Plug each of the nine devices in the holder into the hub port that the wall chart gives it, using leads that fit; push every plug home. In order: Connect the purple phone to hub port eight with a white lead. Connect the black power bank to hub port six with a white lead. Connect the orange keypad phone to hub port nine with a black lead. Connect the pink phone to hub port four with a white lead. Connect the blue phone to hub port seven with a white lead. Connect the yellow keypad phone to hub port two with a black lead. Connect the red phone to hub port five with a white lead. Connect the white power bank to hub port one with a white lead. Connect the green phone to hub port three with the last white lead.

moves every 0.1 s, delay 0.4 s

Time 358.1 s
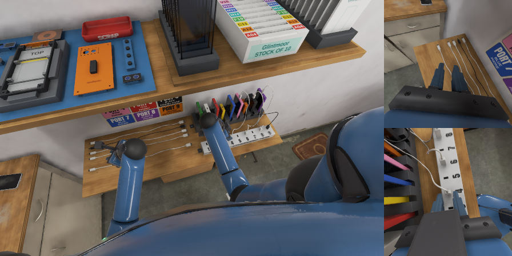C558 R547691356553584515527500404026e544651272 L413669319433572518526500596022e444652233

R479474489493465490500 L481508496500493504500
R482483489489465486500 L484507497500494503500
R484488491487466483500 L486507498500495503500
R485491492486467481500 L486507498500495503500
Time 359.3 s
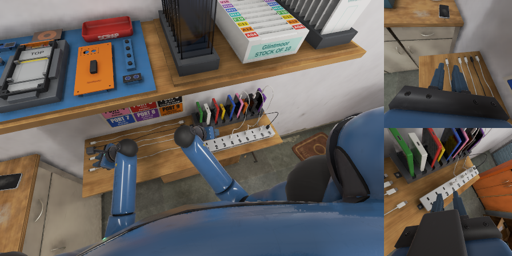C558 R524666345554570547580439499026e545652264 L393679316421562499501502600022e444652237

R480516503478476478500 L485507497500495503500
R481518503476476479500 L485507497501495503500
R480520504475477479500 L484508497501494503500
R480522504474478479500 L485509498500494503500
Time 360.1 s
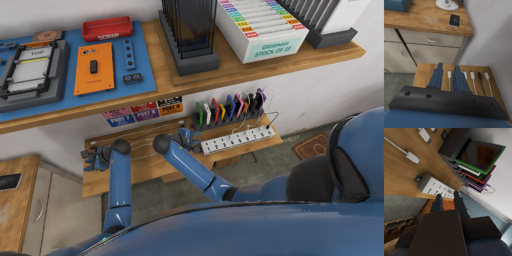C558 R507679347562564546499442582029e532650273 L379686314417554485483501599027e442651245

R490524502485500489500 L498516503500498501500
R495522501491507491500 L503516505
R497518500494507494500 L504514505
R498513500497504497500 L503511504
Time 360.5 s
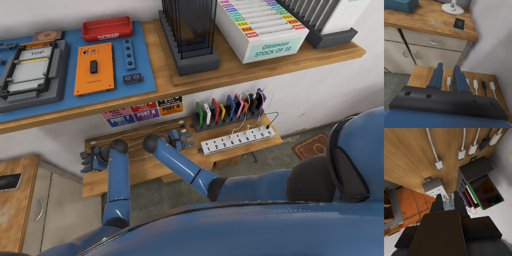C558 R498690349570561537466483593029e520645282 L374692314416550478475500597027e440650250

R499507500 L503506502
hold
hold
R501500500500500500500 L500500499
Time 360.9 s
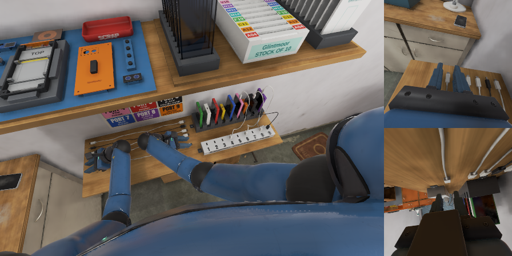C558 R496699349580556523472500596029e508637291 L374699315416550477474500597027e440649253

hold
hold
R499500500
R500500499500500500494 L500500500500500500492
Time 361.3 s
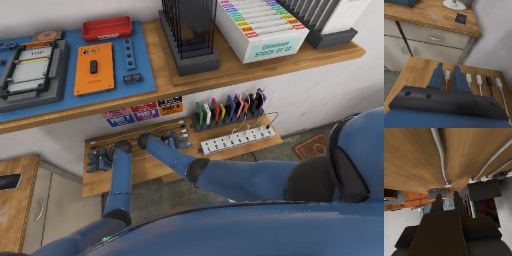C558 R496700350580556523472500596029e508637292 L375700316416550478474500597027e440649254

R500501500 L500501501
R500504501 L500503501
R499507503 L499507502500499500500
R498509503 L499509503
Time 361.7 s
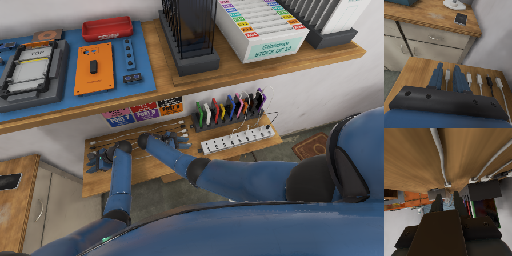C558 R496700350580556523472500596029e508636292 L375700316416550478474500597027e440649254

R498509502 L499509502
R500508500 L500508500
R500506500 L500506500
R500504499 L500504500
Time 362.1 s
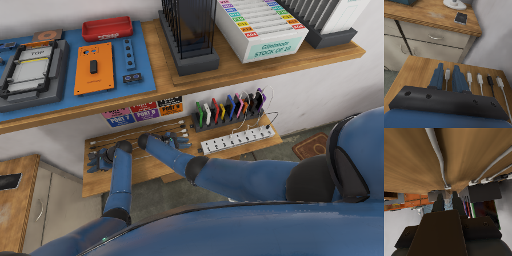C558 R495703350580556523473500596023e505634294 L374702317417550477473500596019e439649256

hold
R500501500
R500501500500500501477 L500501500500500500481
hold
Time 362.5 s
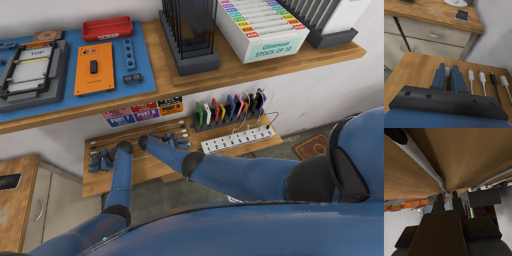C558 R495706351580555523473500596023e502631296 L374706317417550477473500596019e439648258

hold
R500501501500500500500
hold
hold
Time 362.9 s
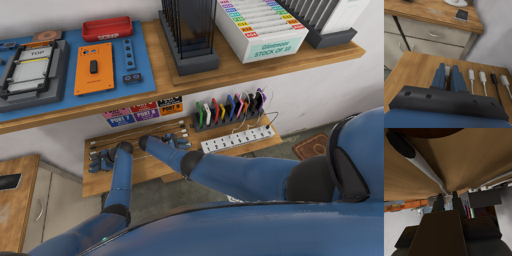C558 R495706351580556523472500596023e503632296 L374706317416550477473500596019e439648258

hold
hold
R500496500 L501496499
R501491499 L503490499500500499500
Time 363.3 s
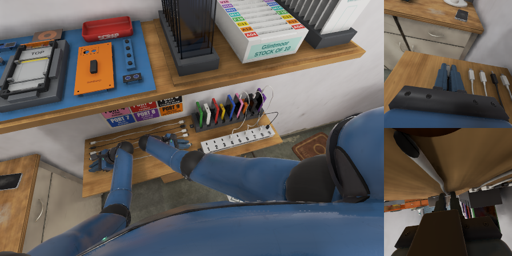C558 R495706351580556523473500596015e502632296 L374706317416550477473500596011e439648258

R503484496503500502500 L509482500501500498500
R506478493505500503500 L514477501501500496500
R510478492508499506500 L520476504502500492500
R512480492512499509500 L525477508503500489500
R514480492515498510500 L527477511504499487500
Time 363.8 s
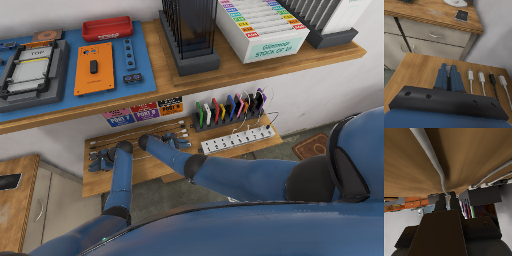C558 R496702350579557524473498596015e508637291 L377702317417552477473500596011e440649254

R517477491517500510500 L534474515505499483500
R522473489520504511500 L542470519506500479500
R525472488520506512500 L547469522510503479500
R526473487519508511500 L549469525515506480500
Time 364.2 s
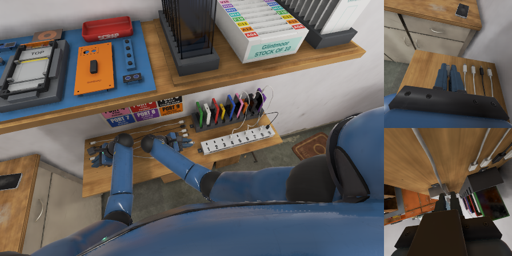C558 R500693347570562535472478594015e523647279 L386691320427565480473500596011e441649253

R527476488518509509500 L550472526517506481500
R528479490516510508500 L552475528518505481500
R528481492514510507500 L555479528517504481500
R528484494513510506500 L556481528514503480500
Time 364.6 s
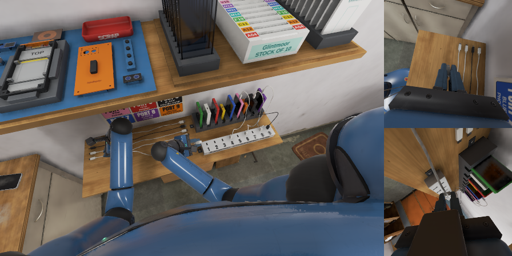C558 R511681341562562548486448584015e539651267 L407678330450586495477492597011e442649256

R529486496511511506500 L557484528510502479500
R530488496509512505500 L559487527507501479500
R530490497508512504500 L559489527503500480500
R530491497508512504500 L559490526499500481500
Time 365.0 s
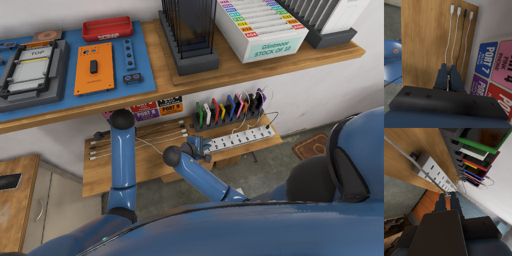C558 R523672337563558552505430571015e550652260 L431668342477595520479475594011e444648259

R529492498507511504500 L559492524495500483500
R529494500507509504500 L558494523493501486500
R529495501508507504500 L558495523490502488500
R529495501510506504500 L558496523489502490500
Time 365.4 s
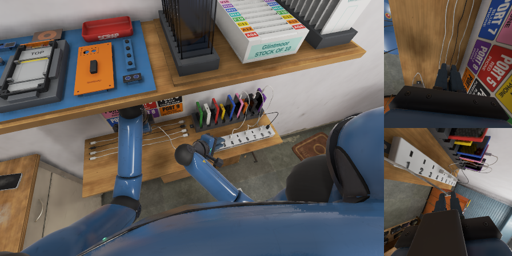C558 R537668336568556548523422559015e555651255 L457662353505597525473478594011e448644269

R529495501510505504500 L558495524493501490500
R528495501510505504500 L558495525499500489500
R527494501510504504500 L556495525503500488500
R526494501509504503500 L553495524504500488500
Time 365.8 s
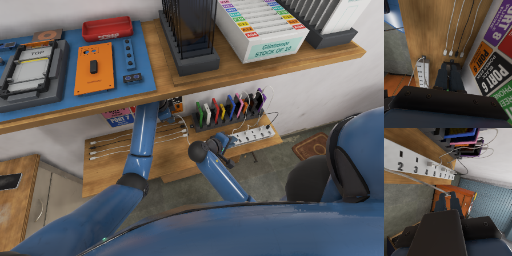C558 R550665336569555546535418545015e559650248 L483660363523597510473496596011e455635284

R523495500508504503500 L546495521503499490500
R518496501507503503500 L537496517503499492500
R512498501505502502500 L526498512502499494500
R507499500 L516499508501499496500
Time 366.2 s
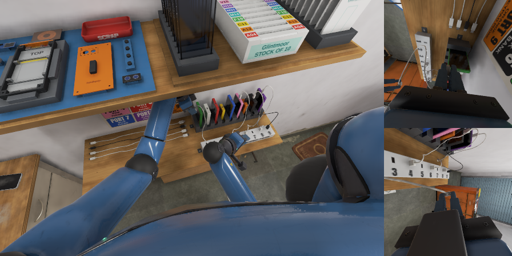C558 R562663337569552549543415530015e560649240 L508658373539591511474500596011e462626293

R504499500501500500500 L507499504
L502499501501500499500
L500500500
hold
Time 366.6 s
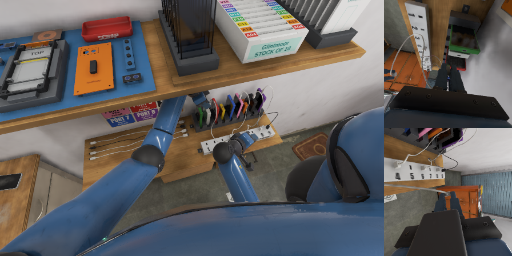C558 R568662337570551551546414522015e559647235 L520657379547587513473500596011e467621297

hold
hold
B501498500
B503488500
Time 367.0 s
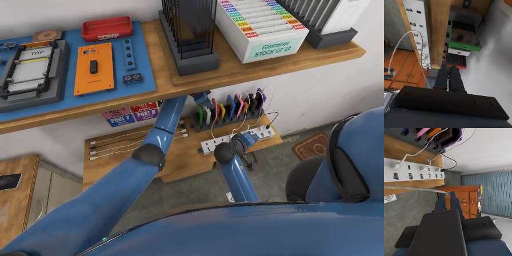C558 R569662337569551551546414522015e560647235 L521657379548587514473499596011e467621297

B507473500
B510463500
L508503504499500501500 B510461500
B508466499
B505479499
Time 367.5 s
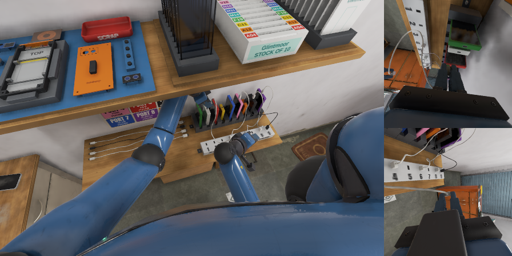C558 R570661337570550551546414522015e564647237 L522656380548586514473499596011e471621299

hold
hold
hold
hold
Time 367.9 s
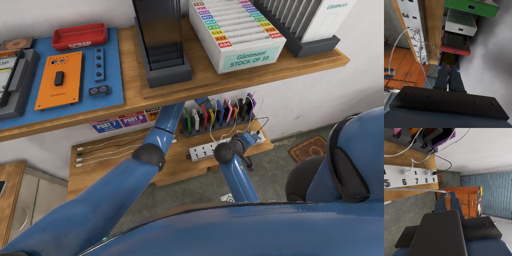C559 R567663336569551551547415523015e557647233 L520658378547587513473500596011e464620295

hold
hold
R504502502
hold
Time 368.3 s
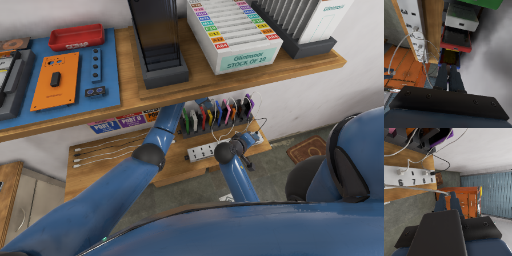C558 R570661338570550551546414522015e562647237 L522656380548586514473500596011e469621298

hold
hold
B500500500
hold
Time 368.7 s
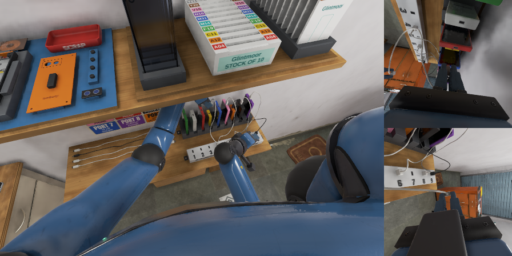C559 R568663336569551551547414522015e558647234 L520657379547587513473500596011e465620296

hold
hold
hold
L502498500
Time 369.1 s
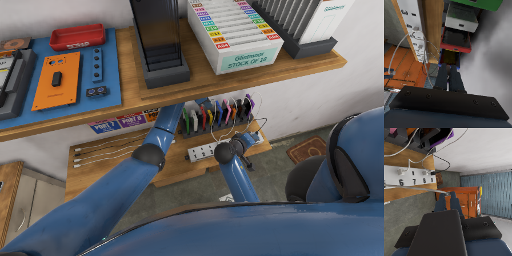C558 R569662337570550551546414522015e561647236 L521657379548587514473500596011e468621298

L506497503
L515496508
L522496511
L522502511
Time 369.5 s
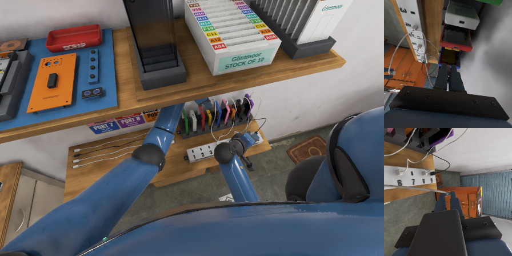C558 R568662337569551551546414522015e559647235 L521657379548587514473500596011e467620297

L518508510
L510509505
L501508501
hold
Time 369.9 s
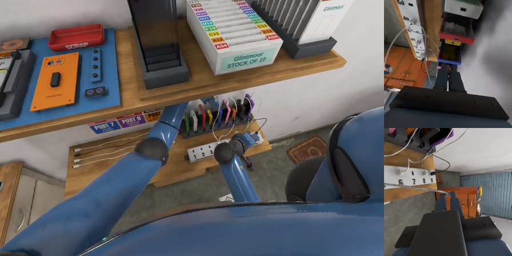C558 R569662337569550551546414522015e560647235 L529656383548587513473500596011e472613302

L499501499
hold
L501500500
hold
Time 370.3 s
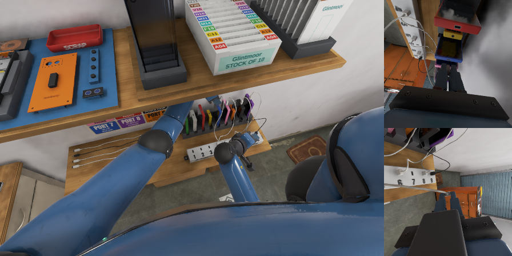C558 R569662337569551551546414522015e559647235 L532660385548587513473500596011e473610303

L500502500
L499505499
L499506499
L500506499500499501500
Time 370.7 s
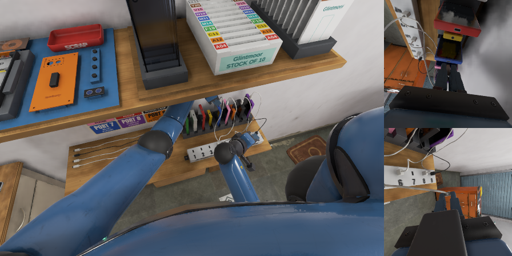C558 R569662337569551551546414522015e559647235 L532660385548587514473500596011e473610303

L501506500
L501506500500500500500
L500507499
L499510499
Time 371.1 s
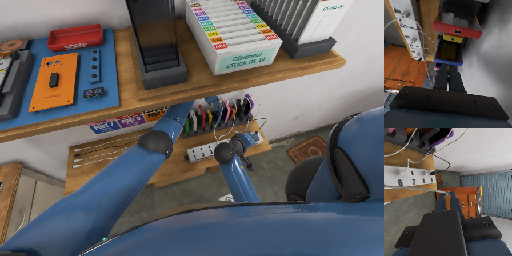C558 R569662337569551551546414522015e560647235 L532662385548587514473500596011e474610303

L499512499
L499512499
L499512499
hold
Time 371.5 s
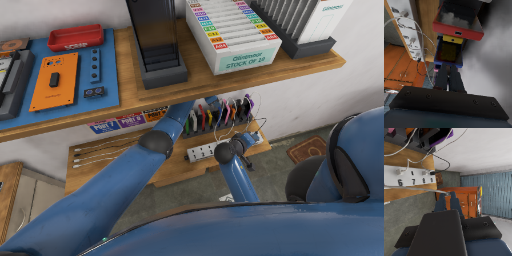C558 R569662337569550551546414522015e560647236 L532664385548586515472499596011e473610303

hold
L499506499
L499503499499500502511
L499501499
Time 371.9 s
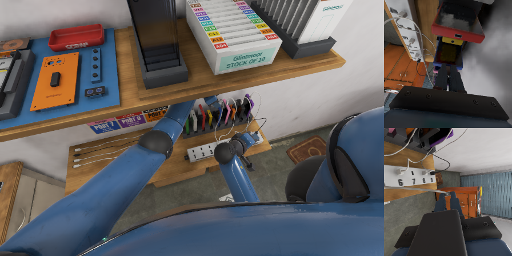C558 R569662337569550551546414522015e560647236 L533665386549586515472499596011e474610304

L500500500
L500499500
hold
hold
L499499499
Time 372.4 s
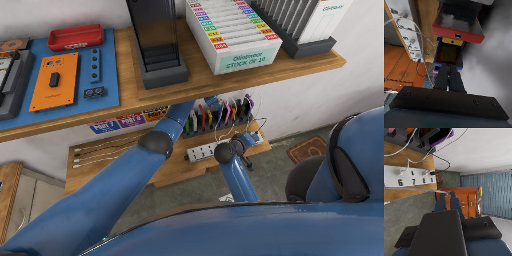C558 R569662337569551551546414522015e560647235 L532665385548587514472500596013e474610303

L498496499
L495491499
L491483497
L485479494
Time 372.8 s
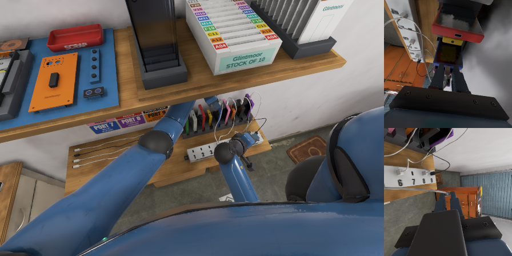C558 R569662337569551551546414522015e559647235 L532664385547587514472500596022e474610303

R500500501502503502500 L474482488500502504500
R499500502504506504500 L464488481499503508500
R499500504506511506500 L455494474499505513500
R499500506508514509500 L450499468500507518500
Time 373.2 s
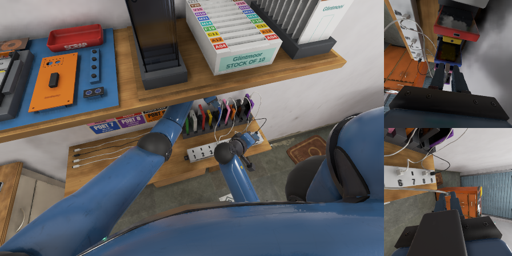C558 R569662337569551551546414522015e559647235 L529659384547587514472499596022e471614301

R499500507509515510500 L449502466502507520500
R499500507510516510500 L449502466506506520500
R498500507510517511500 L449503467512506519500
R497500507511519512500 L448503469515507519500
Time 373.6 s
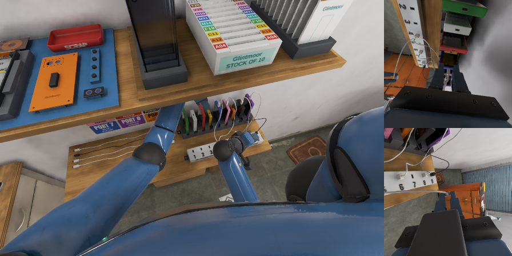C558 R568662339572552546555417509015e557649241 L512654375534593512478495597022e466624294

R497500508512520513500 L447504469513508520500
R497501510513521514500 L447506469509507522500
R497502511514524515500 L446508470504506524500
R496503512515526516500 L446509471500505524500
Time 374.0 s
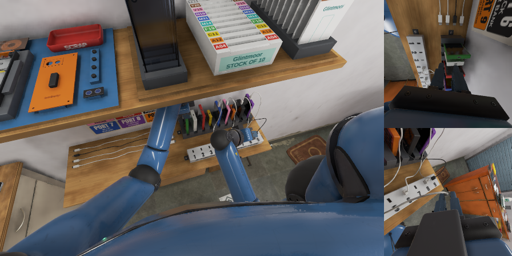C558 R568662342573558536567428481015e552651250 L489655360508597524491477597022e460638277

R495504514517527518500 L447510472497504523500
R495505515519527518500 L448511473494503521500
R495507514519526518500 L448512472491501519500
R495512513517525517500 L447513471490500517500
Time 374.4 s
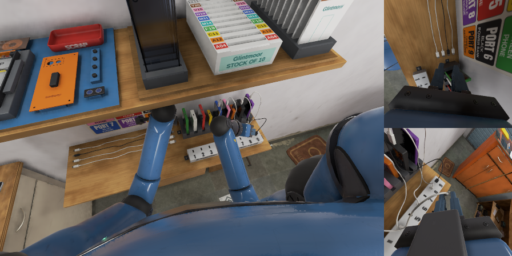C558 R567663347570567524567451444015e548652263 L465657347480591536511466593022e454647260

R496521510511521513500 L447513470488499516500
R497530506506515509500 L449512471488498515500
R498535503503508505500 L455510476492499513500
R500536500 L462509481497502511500
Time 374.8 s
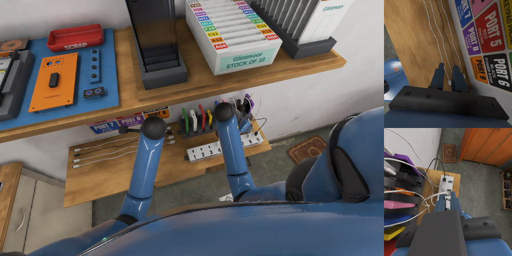C558 R564666353558580518544488411015e546651271 L442662334455585528522480595022e448650248

R500532499 L472506485499503509500
R500526499 L482504490500502507500
R500519500 L491502495
R500512500
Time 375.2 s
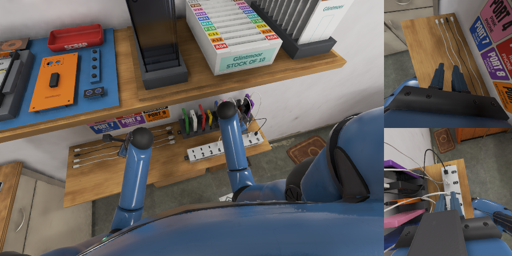C558 R563680355552585514527499404015e546651271 L421667323438577517523498597022e445652238

R500506500
hold
hold
hold
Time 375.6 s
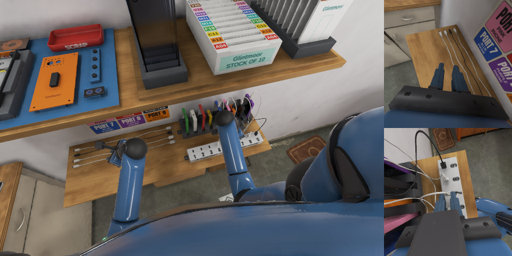C558 R563691355552585514527500404015e547652269 L414669320433572518526500597022e444652234

hold
hold
hold
L500500501
